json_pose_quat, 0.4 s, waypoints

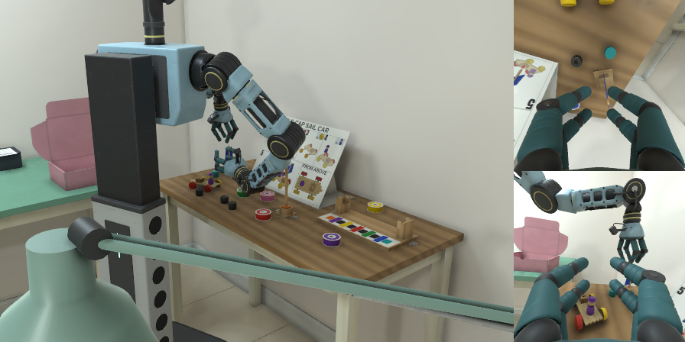R 372 -16 165, 43 87 24, 87 -47 14, 28, tips 18 -22 131, 19 22 131, -19 23 131, -19 -22 131. L 585 122 172, 23 3 -97, 3 100 4, 21, tips 19 19 131, 19 -19 131, -19 -19 131, -19 19 131. Base. Camera -1201 -1149 719, 81 51 -30, 53 -85 0
{"right": {"position": [0.372, -0.016, 0.165], "rotation": [0.367, -0.497, -0.362, -0.698], "gripper": 0.028, "thumb": [0.018, -0.022, 0.131], "index": [0.019, 0.022, 0.131], "middle": [-0.019, 0.023, 0.131], "ring": [-0.019, -0.022, 0.131]}, "left": {"position": [0.585, 0.122, 0.172], "rotation": [0.117, 0.016, 0.993, 0.019], "gripper": 0.021, "thumb": [0.019, 0.019, 0.131], "index": [0.019, -0.019, 0.131], "middle": [-0.019, -0.019, 0.131], "ring": [-0.019, 0.019, 0.131]}, "base": [0.000, 0.000, 0.000]}

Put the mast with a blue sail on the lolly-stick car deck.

{"right": {"middle": [-0.019, 0.022, 0.131]}, "left": {"position": [0.647, 0.144, 0.155], "rotation": [0.174, -0.076, 0.982, 0.014], "ring": [-0.019, 0.019, 0.132]}}
